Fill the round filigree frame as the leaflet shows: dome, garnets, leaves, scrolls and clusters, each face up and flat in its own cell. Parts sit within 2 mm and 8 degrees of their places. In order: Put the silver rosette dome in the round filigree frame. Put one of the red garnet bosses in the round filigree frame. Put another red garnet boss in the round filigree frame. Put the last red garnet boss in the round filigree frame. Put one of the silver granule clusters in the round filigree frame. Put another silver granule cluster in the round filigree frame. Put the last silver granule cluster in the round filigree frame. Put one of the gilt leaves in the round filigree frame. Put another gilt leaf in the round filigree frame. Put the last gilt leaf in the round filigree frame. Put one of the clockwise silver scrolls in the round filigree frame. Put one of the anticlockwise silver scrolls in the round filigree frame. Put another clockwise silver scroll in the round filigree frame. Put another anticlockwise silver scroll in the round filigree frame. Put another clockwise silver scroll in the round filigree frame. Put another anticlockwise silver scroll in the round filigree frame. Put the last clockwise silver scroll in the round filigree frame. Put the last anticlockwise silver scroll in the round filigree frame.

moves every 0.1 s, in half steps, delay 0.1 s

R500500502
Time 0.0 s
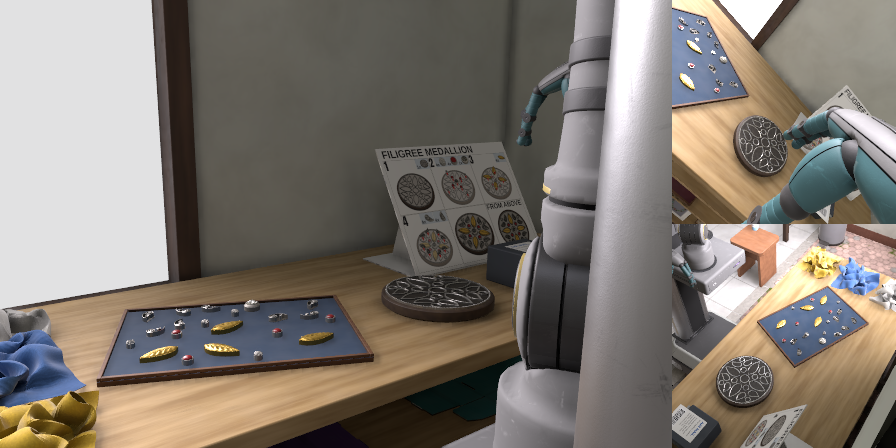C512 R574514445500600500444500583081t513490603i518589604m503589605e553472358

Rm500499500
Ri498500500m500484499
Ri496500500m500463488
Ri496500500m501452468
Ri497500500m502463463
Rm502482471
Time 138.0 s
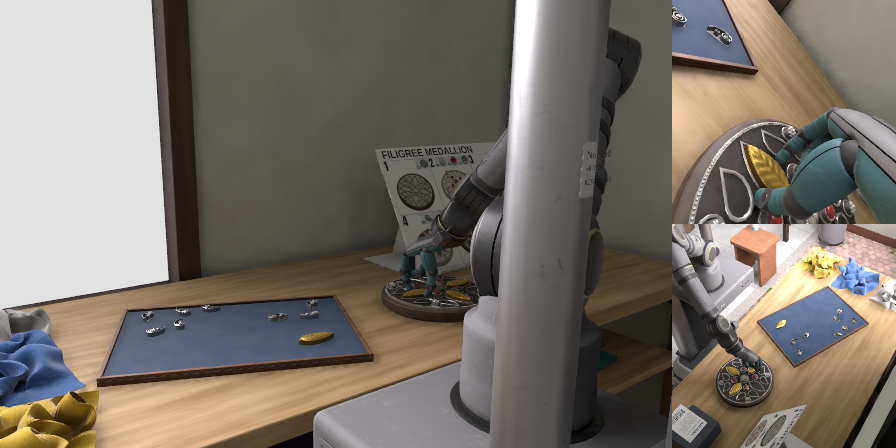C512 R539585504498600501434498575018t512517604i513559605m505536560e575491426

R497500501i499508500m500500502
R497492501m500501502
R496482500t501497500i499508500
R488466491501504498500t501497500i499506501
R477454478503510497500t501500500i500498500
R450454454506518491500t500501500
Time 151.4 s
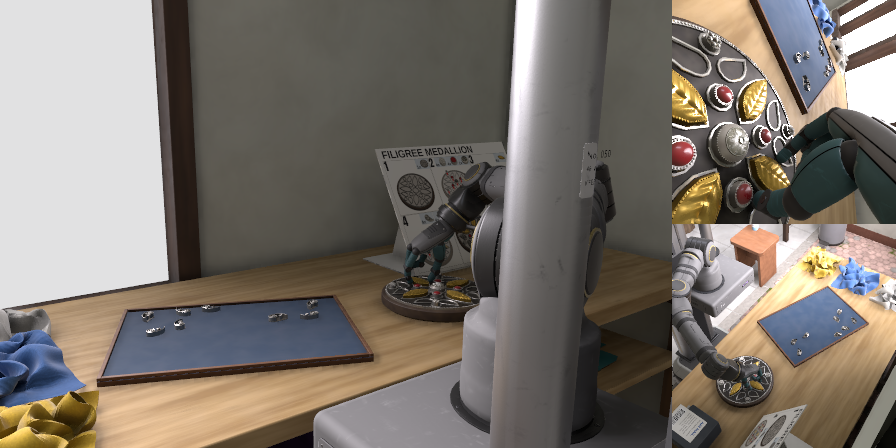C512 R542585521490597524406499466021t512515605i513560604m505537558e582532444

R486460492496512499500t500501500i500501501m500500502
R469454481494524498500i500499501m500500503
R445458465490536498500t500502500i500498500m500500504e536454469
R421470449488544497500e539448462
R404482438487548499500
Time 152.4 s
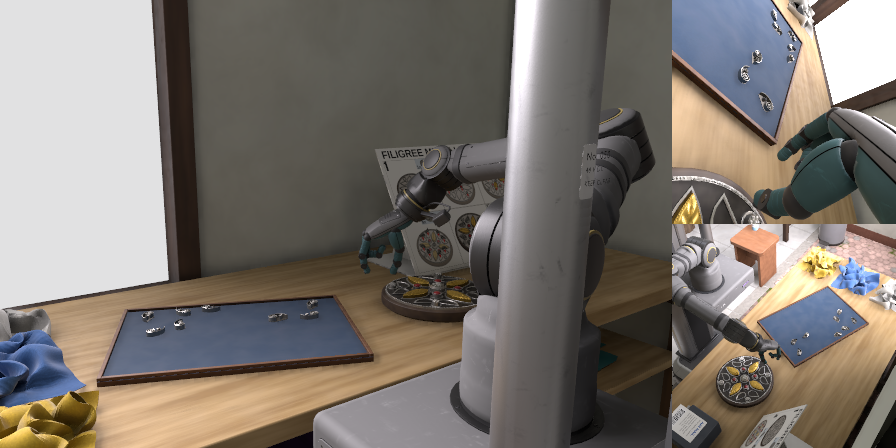C512 R520576506500599515400499509022t512516605i512563605m505537562e588514436

R395502430487554506500
R396508431487552506500
R401516435486550507500
R418528446488546508500
R442540462491540507500
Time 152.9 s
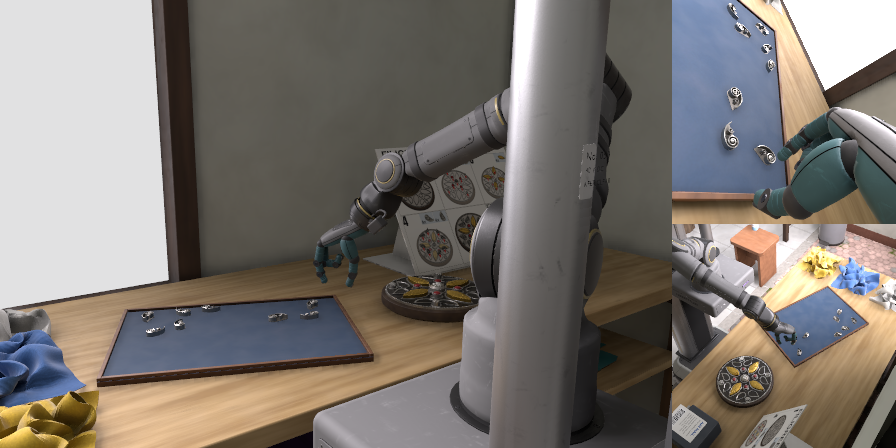C512 R500577493501600506409499542021t512516605i512563605m505537562e575497432

R464542477493530506500
R483536489
R493524497499510502500
R498514499
hold
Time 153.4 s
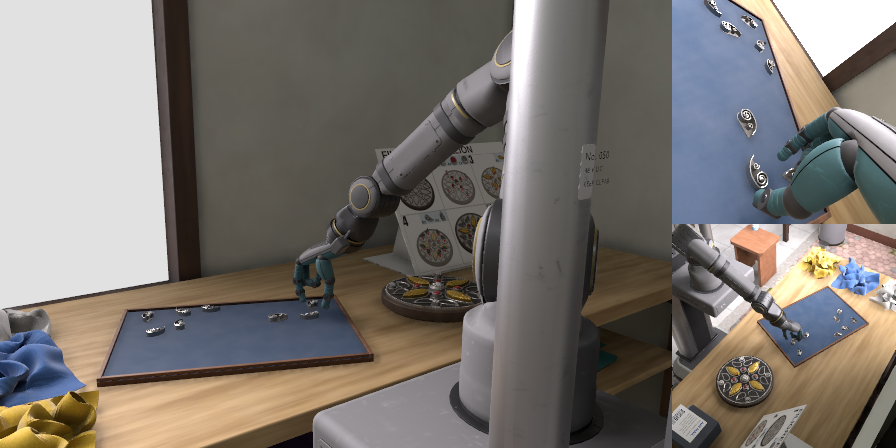C512 R492584488498600501419498559021t512516605i512563605m505537562e562491432

hold
hold
hold
R499508502t500505500i500495500
R501516503t501505499i501496499
R499522502t500502500i500498500
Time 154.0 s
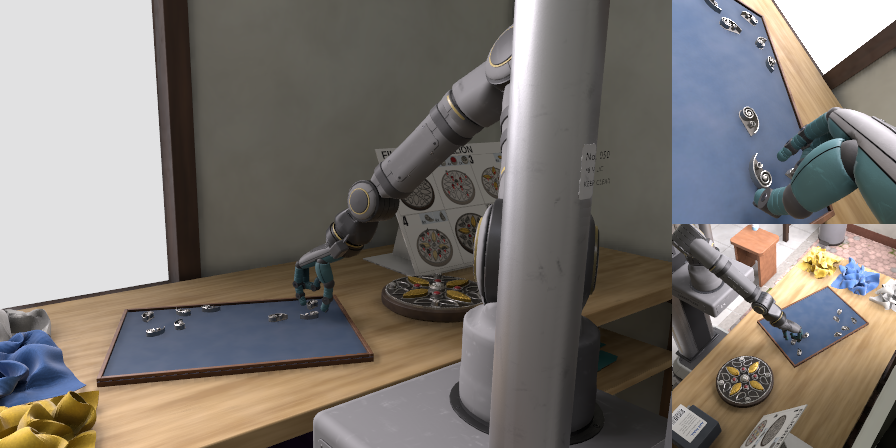C512 R492586488498600501420498559019t512518605i512561605m505537562e561490432

R499522502500498500500t500501500i500498500
R499516502t500503500i500497500m500500499
Rt500499500i500499500m500500501
Rt500504499i500496499m500500499
Rt500504499m500500498
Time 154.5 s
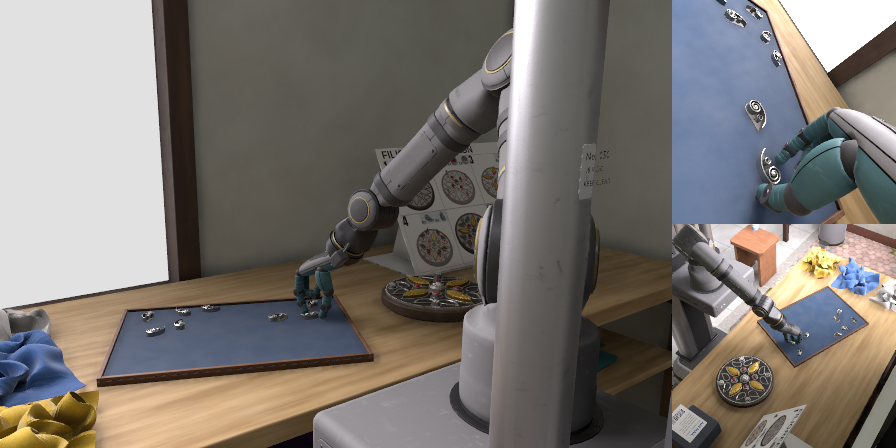C512 R492589488498600501419498559014t513521604i513558605m505537562e560492434

hold
Rm500500497
Rt500500501i500501501m500500502
Rt500502501i500498501m500500503
hold
Rt500504500i500496500
Rt500501500i500498500
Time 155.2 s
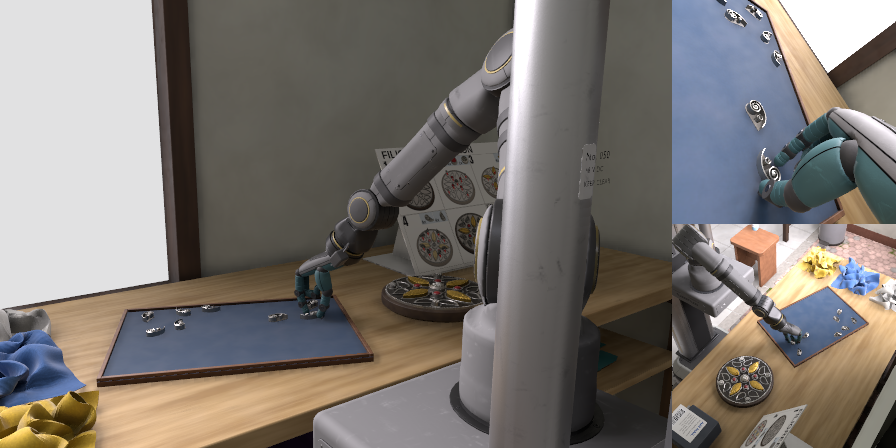C512 R492589488498600501419498559008t513525605i513555605m505536562e560492434

Rt500503499i500497499m500500499
Rm500500498
R500494500t500503499i500497499
R502482501m500500498
R505462504500494500500
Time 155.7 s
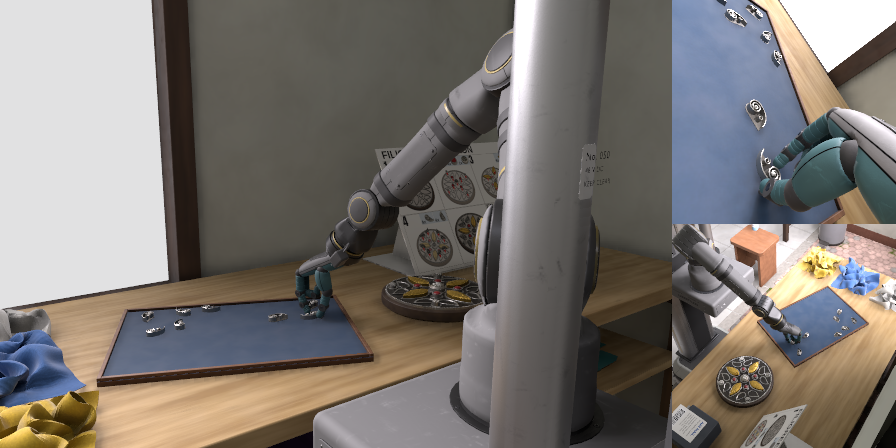C512 R492589488498600501419498559006t513526604i513553605m505537561e560492434

R514446508500488500500
R539436522500480500500
R567436538500472500500
R595452553500468500500e623576506
R615470563499464502500e617594510
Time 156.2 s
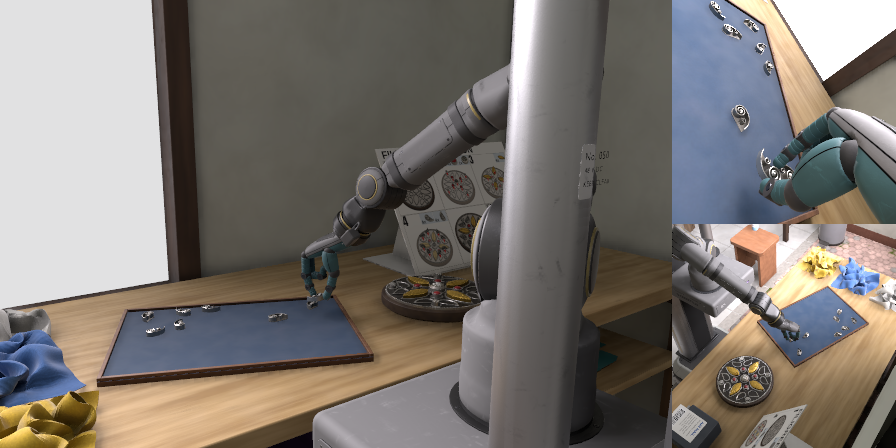C512 R496580490499600501414498552006t513526604i513553605m505537560e570494432

R625486569499464502500e599602512
R629494571499462502500
R626502568500464500500
R618508565500464500500
R598520552500470500500
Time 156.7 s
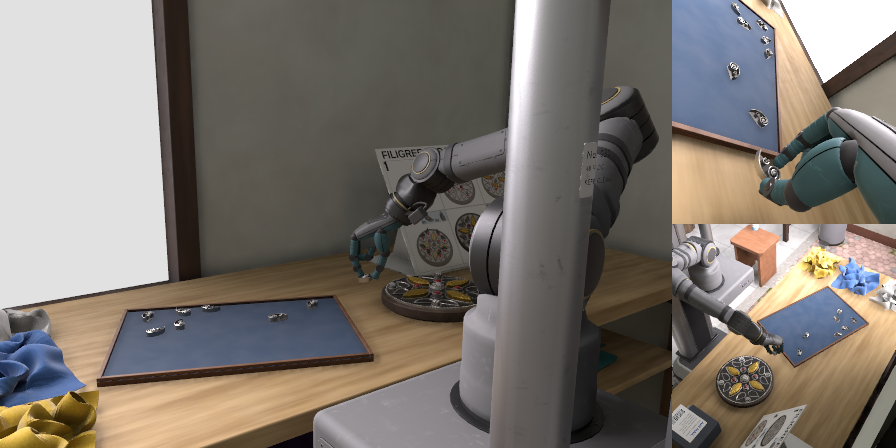C512 R519576503498600501405498530006t513526604i513553605m505537560e588511434

R574528541498474499500
R544532524
R523528513
hold
hold
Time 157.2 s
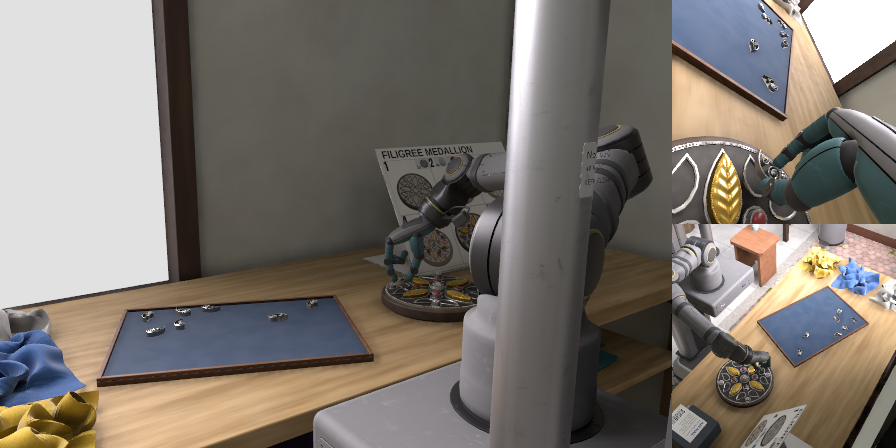C512 R533581510498600500401498515006t513526604i513553605m505537560e589521438

R500504500
hold
hold
hold
R500500500500502500500
R500500500500506500500
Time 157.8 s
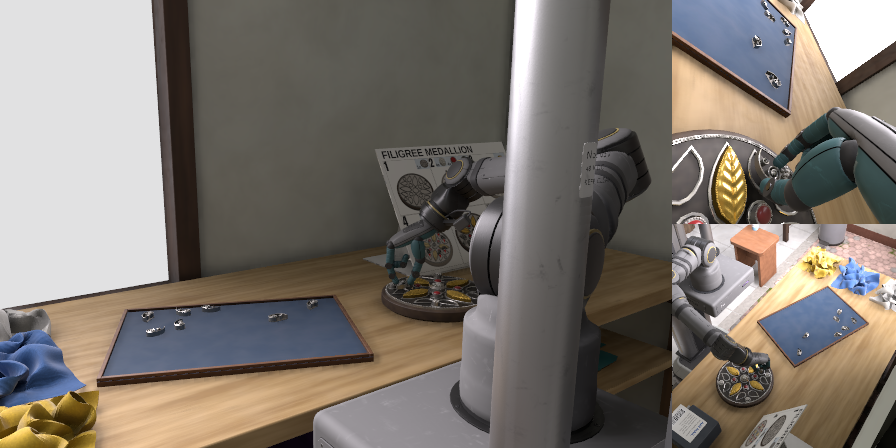C512 R533582510498600500401498515006t513526604i513553605m505537560e589522438

R500502500500512500500
R499504502499518502500
R499508502499522502500
R499510502499522502500
R500514500499518502500
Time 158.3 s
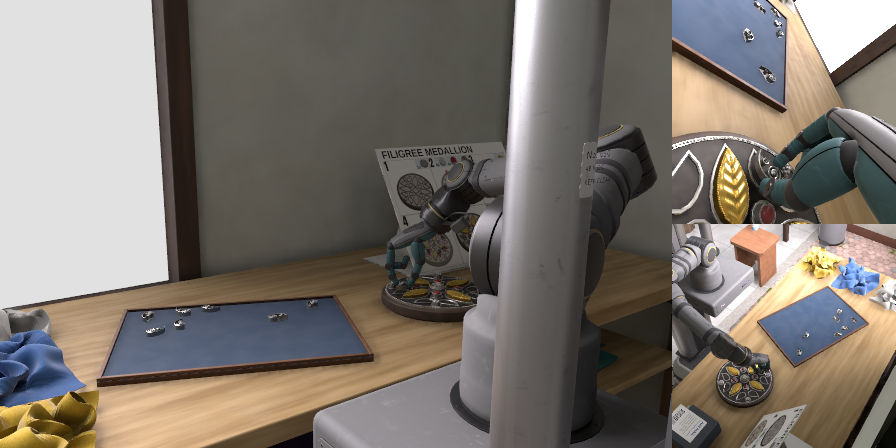C512 R533583510497600499403498524006t513526604i513553605m505537560e590521437

R500516500
hold
hold
hold
hold
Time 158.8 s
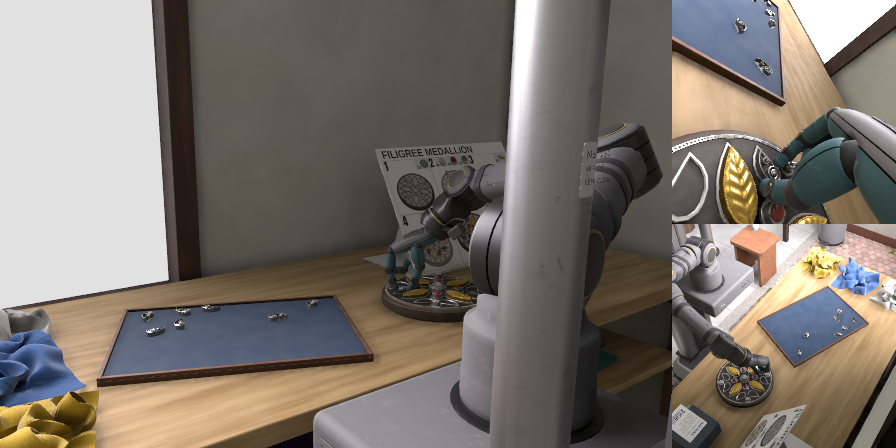C512 R533585510497600499405497530006t513526604i513553605m505537560e591521436

Rt500501500i500499500
Rt500499500i500499500
Ri500501500
Rt500498500i500502500
hold
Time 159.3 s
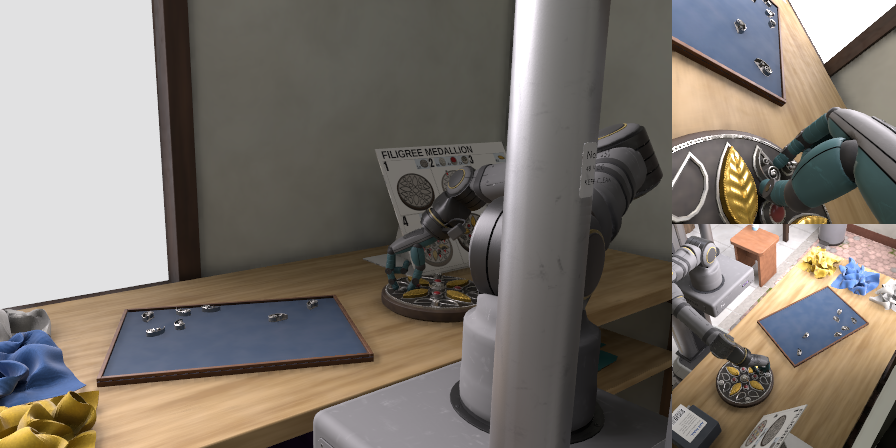C512 R533585510497600499405497530007t513525604i513553605m505537560e591521436

hold
R497496501
R497490501
R494476500500502500500
R486460497500508500500t500499500m500500501
R464454492500516500500m500500502e494462489
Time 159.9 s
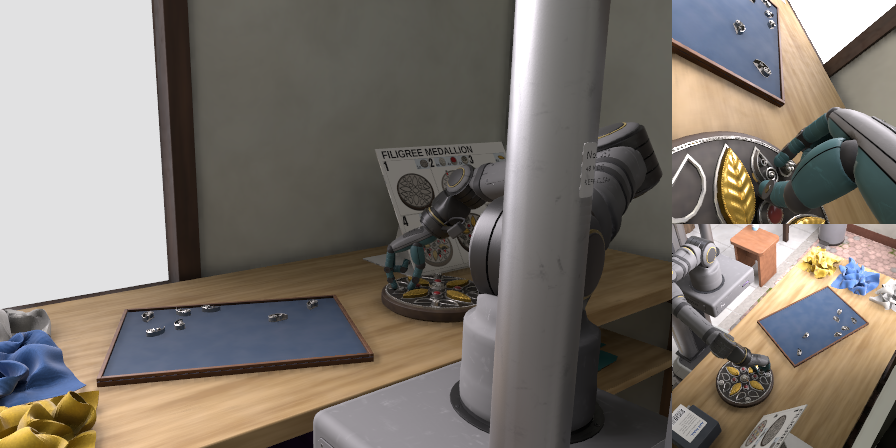C512 R533584510497600499405497530009t513524604i513555605m505537559e590520436

R434456487501524498500i500501500e482448491
R406468482501530498500t500499500m500500502
R385480475501534498500
R375490474500536500500
R369496471502536501500
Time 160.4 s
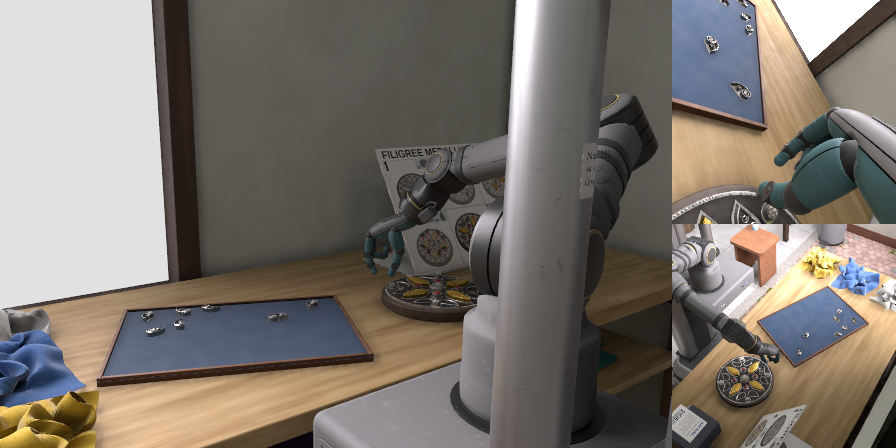C512 R521577508498600500410498544011t512523604i513556605m505537562e586510435

R373504473502536501500
R377516474503536499500
R399528479503532499500
R424540485502528501500
R454542490502522501500
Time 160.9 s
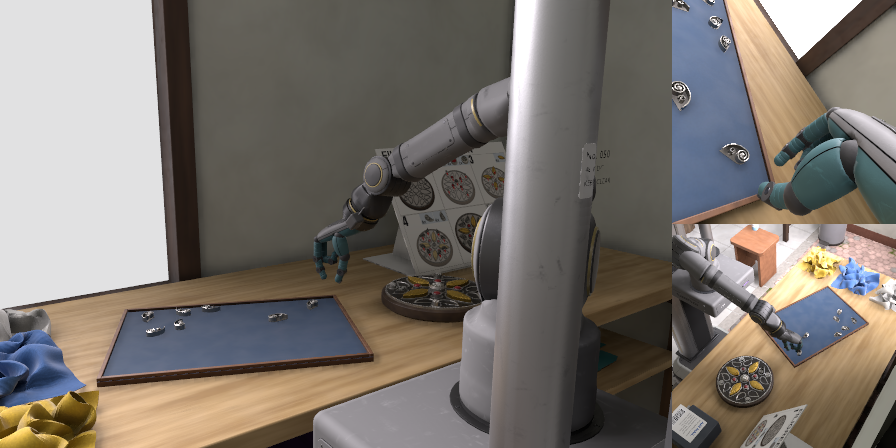C512 R497579503499600501423498563011t512523604i513556605m505537562e567497436

R478536496
R492524499
hold
hold
R500502500
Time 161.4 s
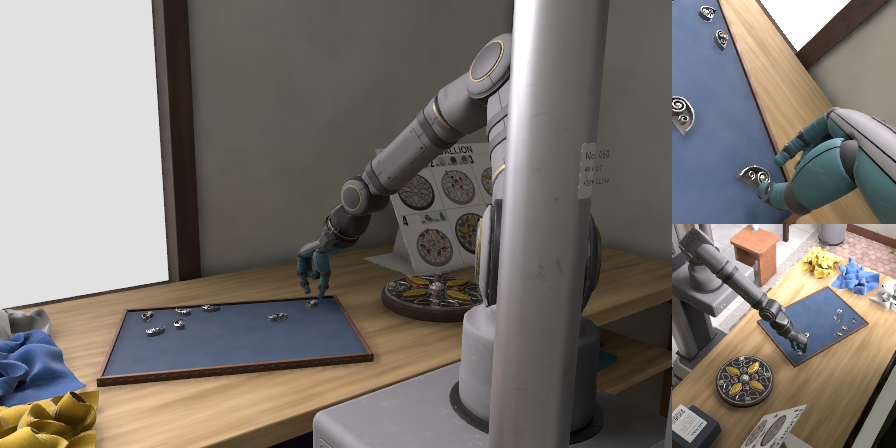C512 R492585502498600502429498570011t512523604i513556605m505537562e556494436

hold
hold
R500508500t500498500i500502500
R500516500
R499522502
R499524502
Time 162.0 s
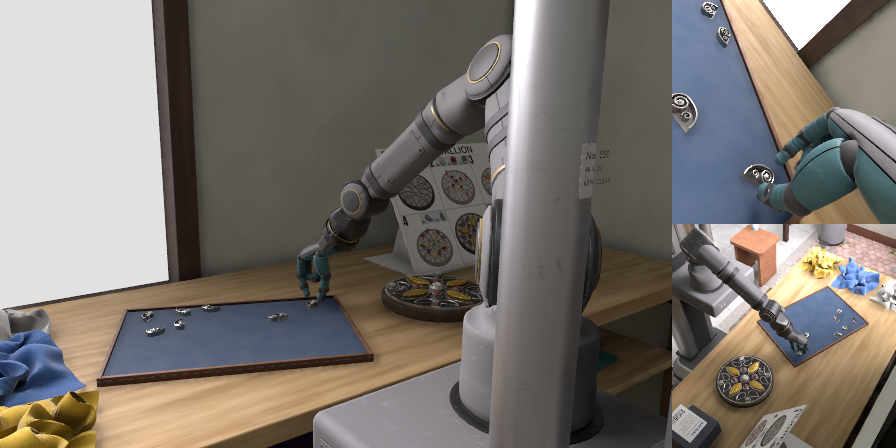C512 R492586502498600502429498570013t512521604i513557605m505537562e556495437

hold
R500510500
hold
hold
Rt501502500i500498500
Rt501504500i500496500
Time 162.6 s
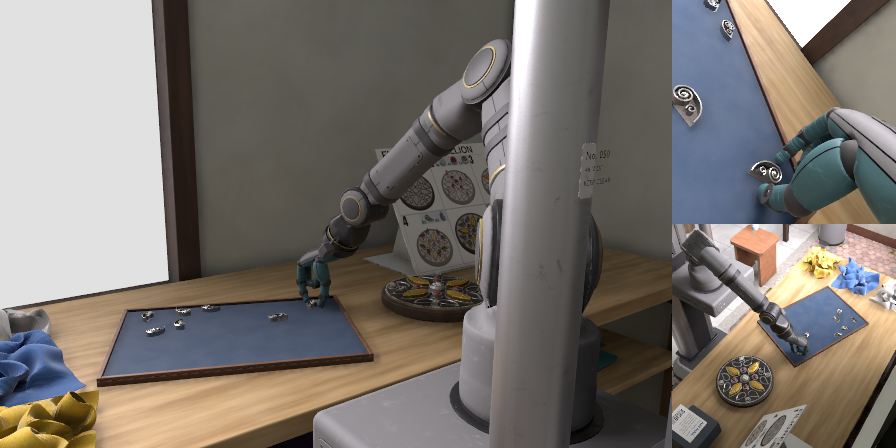C512 R492589502498600502429498570014t512521604i513558605m505537562e555496438

Ri500496500
Rt500504500i500496500
Rt500504500i500495500
Rt500504500
Rt500504500
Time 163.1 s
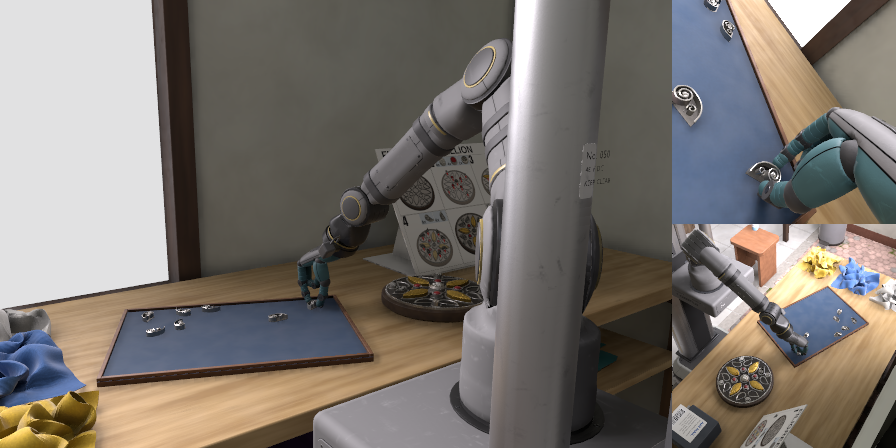C512 R492589502499600502429498570008t513524605i513552605m505537562e555496438

Rt500503499
Ri500498499m500500498
R499494502t500504499i500496499
R502482501m500500498
R506462502500496500500m500500498
R517442500500490500500
